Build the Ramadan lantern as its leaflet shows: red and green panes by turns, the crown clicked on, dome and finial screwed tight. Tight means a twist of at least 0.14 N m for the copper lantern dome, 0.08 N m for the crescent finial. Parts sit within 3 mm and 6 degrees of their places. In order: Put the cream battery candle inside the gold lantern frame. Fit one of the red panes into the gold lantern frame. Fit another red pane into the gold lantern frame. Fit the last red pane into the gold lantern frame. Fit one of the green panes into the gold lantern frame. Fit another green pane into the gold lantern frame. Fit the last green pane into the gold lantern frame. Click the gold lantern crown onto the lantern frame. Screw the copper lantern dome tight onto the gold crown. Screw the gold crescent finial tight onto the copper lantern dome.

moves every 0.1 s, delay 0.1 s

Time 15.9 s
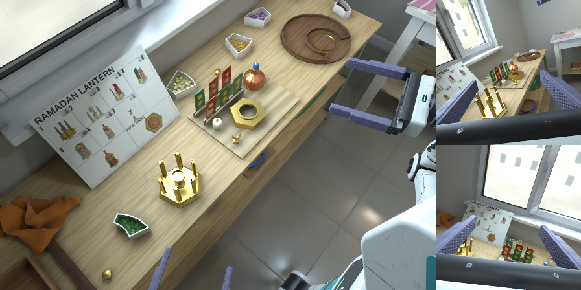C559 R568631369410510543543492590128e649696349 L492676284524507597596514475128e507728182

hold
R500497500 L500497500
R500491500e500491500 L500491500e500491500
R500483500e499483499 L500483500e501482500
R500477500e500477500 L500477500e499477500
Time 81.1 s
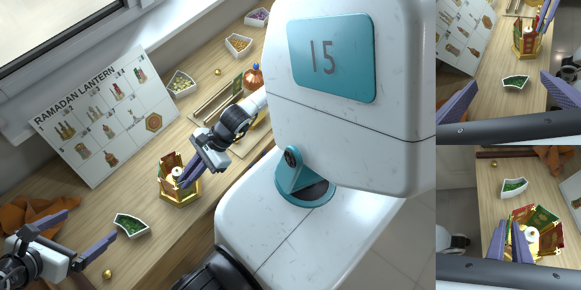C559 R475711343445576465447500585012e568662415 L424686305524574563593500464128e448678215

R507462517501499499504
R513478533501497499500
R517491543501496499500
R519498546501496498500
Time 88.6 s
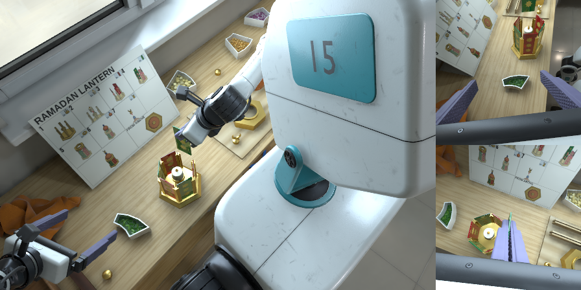C559 R474683367452584525546500589003e549630412 L424686305524574563593500464128e448678215

R500519498
R500519499500500500500
R501515500
R501515500
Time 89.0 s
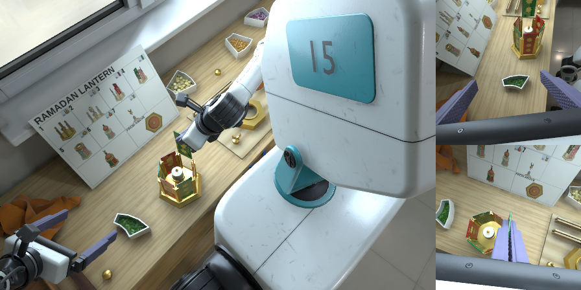C559 R474689367453585525547500588003e548633412 L424686305524574563593500464128e448678215

R500518500
R500529500
R500538500e500517500
R500542500
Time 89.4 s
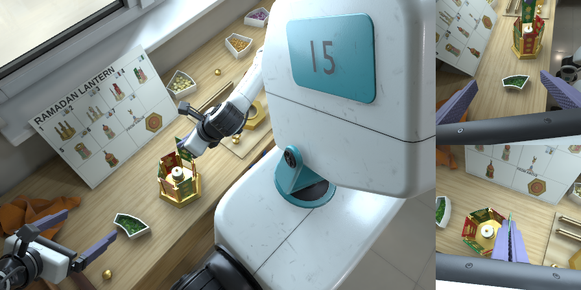C559 R474698367453585525547500588003e548639412 L424686305524574563593500464128e448678215

R500540500
R500531500
R501520499
R501510499
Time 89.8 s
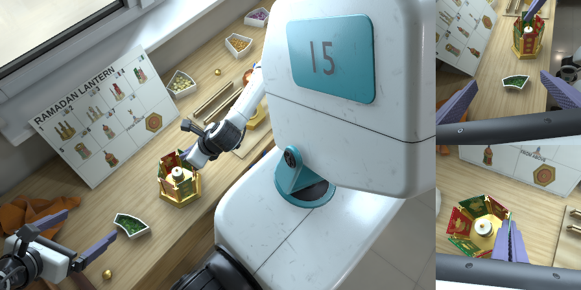C559 R474716367453585525546500589003e548649411 L424686305524574563593500464128e448678215

hold
hold
R500501500500500500514
R500501500500500500510
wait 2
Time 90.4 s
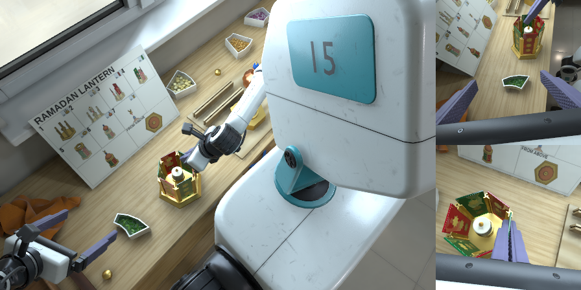C559 R474717367453584525547500589003e548649411 L424686305524574563593500464128e448678215

hold
hold
R500493500
R500480500
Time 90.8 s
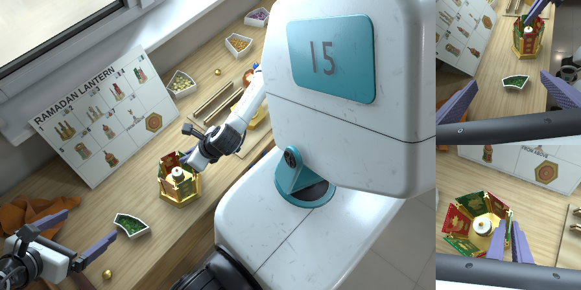C559 R474717367453585525547500589013e548649411 L424686305524574563593500464128e448678215

R501466502
R503456504e505473505
R509462514500499500500e519474511
R518480528500497501500e541485517
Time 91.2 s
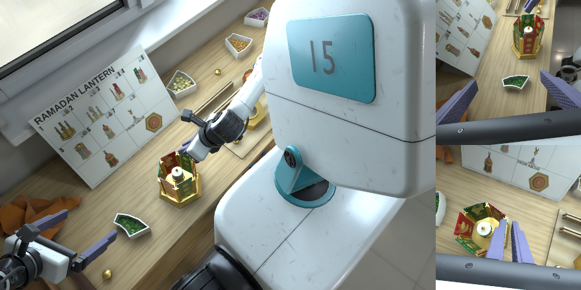C559 R475701369452584525546500589013e549642413 L424686305524574563593500464128e448678215

R524496539501496502500
R527504543501495503500
R528508542501495502507
R529507542501496502500
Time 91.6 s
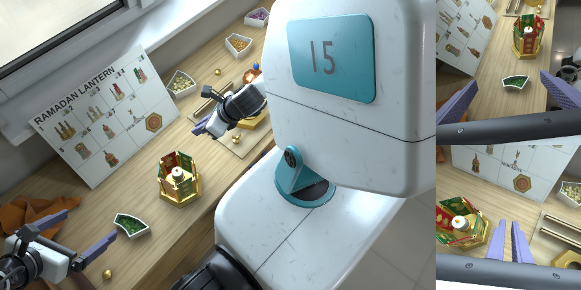C559 R486700385448583522540501591013e572639420 L424686305524574563593500464128e448678215

R530507541501496502523e570500496
R532506539501496502500e569498490
R534504537501496502532e565499483
R536504536501496502500e562500477
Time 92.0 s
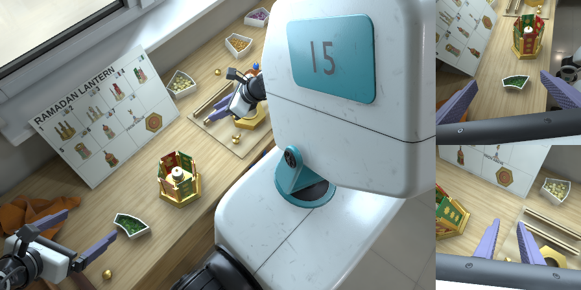C559 R501703405444580520533501594056e609640417 L424686305524574563593500464128e448678215

R537503535501496502535e557497474
R539504533501495502500
R537508532501496502536
R535517530501496502500
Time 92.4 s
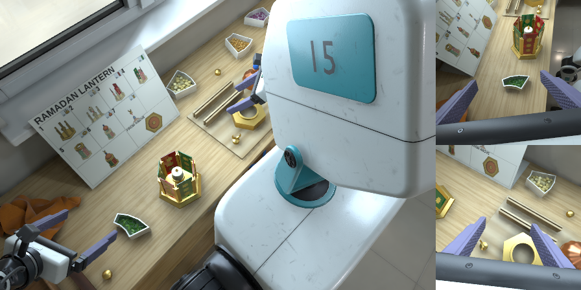C559 R515704418440578517528501596100e628639407 L424686305524574563593500464128e448678215

R529528524501497502516
R521538517501498501500
R512540510
R506535504
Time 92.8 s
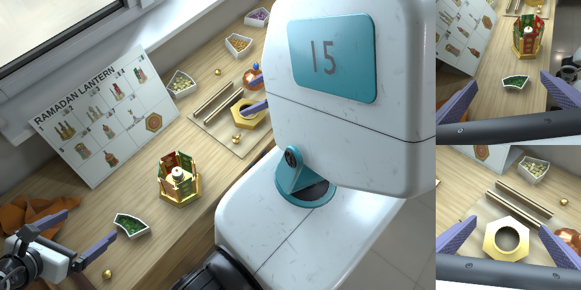C559 R526718427437576515524500597127e637639400 L424686305524574563593500464128e448678215

R502524501
R500510500500499500500
hold
hold
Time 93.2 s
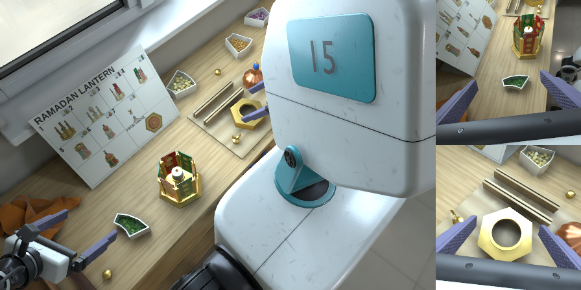C559 R527726428437576514523500597127e635640402 L424686305524574563593500464128e448678215

hold
R500508500
R500517499
R500521499
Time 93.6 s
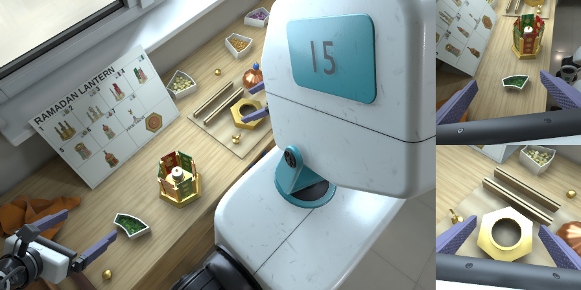C559 R527728428437576515523500597127e634641402 L424686305524574563593500464128e448678215

R500520500
R500520500
R500517500
R500510500
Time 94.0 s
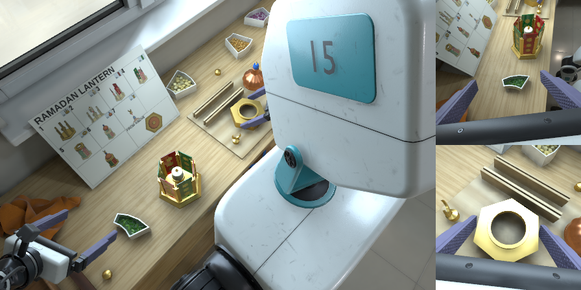C559 R527737428437576514523500597127e631643405 L424686305524574563593500464128e448678215

hold
hold
R500499500500500500460
R500499500500500500460
R500500500500500500460
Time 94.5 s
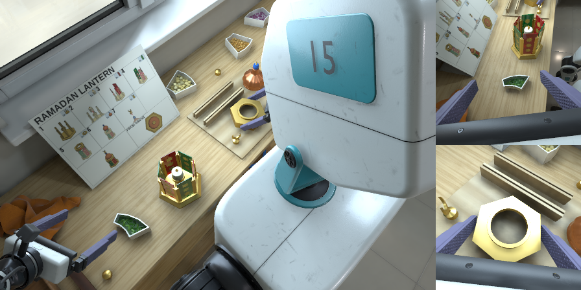C559 R527739428437576514523500597127e630644405 L424686305524574563593500464128e448678215

hold
R500500500500500500460
R500500500500500500490
R500500500500500500490
R500500500500500500490
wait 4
R500489501
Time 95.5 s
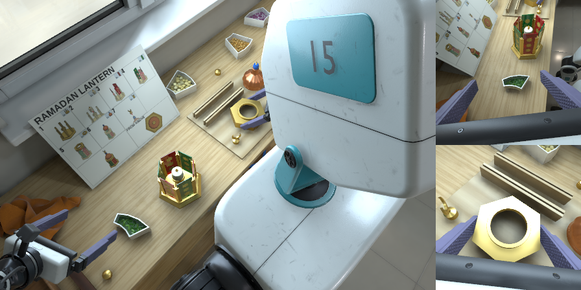C559 R527739428437576514523500597120e630644405 L424686305524574563593500464128e448678215

R500477501
R500465500
R500459499
R500463499
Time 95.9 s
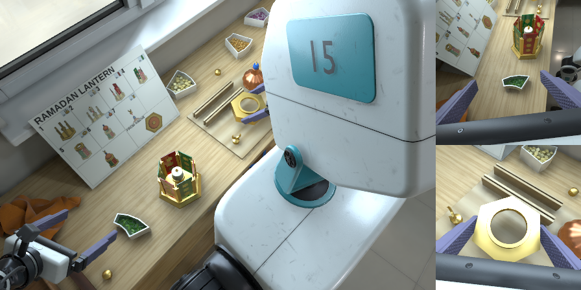C559 R527727428437577515523500597120e633641403 L424686305524574563593500464128e448678215

R499472500
R499485500
hold
hold
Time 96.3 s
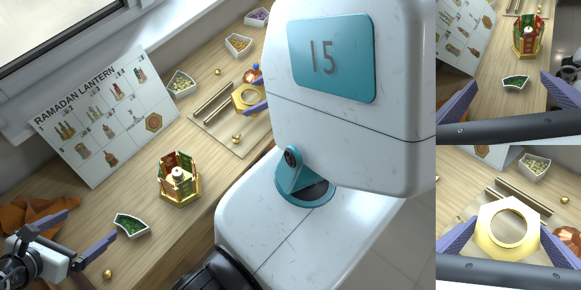C559 R527717428437577514523500597120e637639399 L424686305524574563593500464128e448678215

hold
R499487500
R497473498501501500500
R489465492
R480463486500502500500
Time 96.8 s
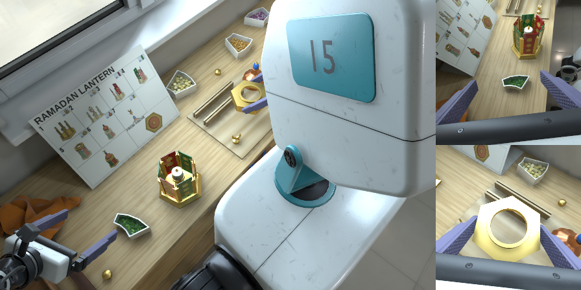C559 R526710427437576516524500597120e638638398 L424686305524574563593500464128e448678215

R471471480499503500500
R464480475500503500500
R460487473500503500500e462498529 Le500500500
R459491472500503501500e455496529
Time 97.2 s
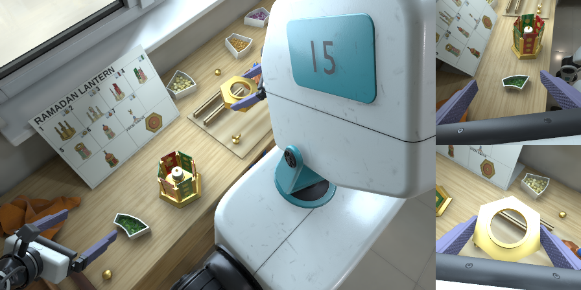C559 R515699419438577518527500596120e631639405 L424686305524574563593500464128e448678215

R460492471500503501500e451496528
R462493468500503501500
R464493467500503501500
R466495464499504500500
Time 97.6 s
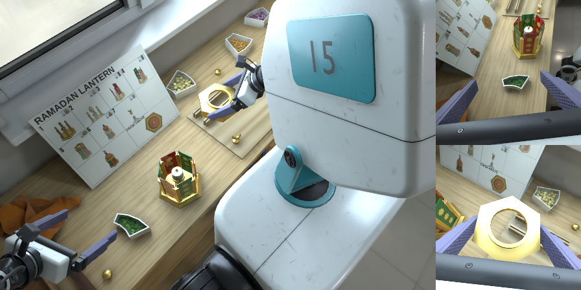C559 R497696406439576521532499595120e609637417 L424686305524574562593500464128e448678215

R468495462499504500500e436498510
R470496460500503500500e435498504
R474497458500503501500e435500498
R476498457500504501500e435501492
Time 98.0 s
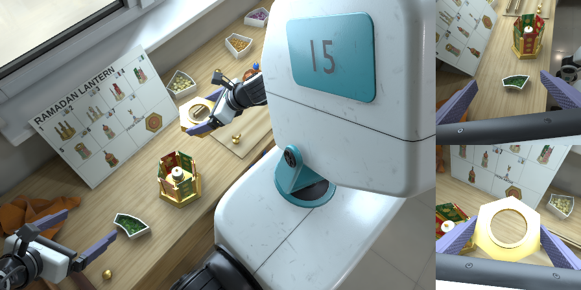C559 R483694390441577524537500593120e581637421 L424686305524574562593500464128e448678215

R478499455500503500500e435501486
R480500454500503500500e437501480
R481501454499503500500
R482502457499503500500
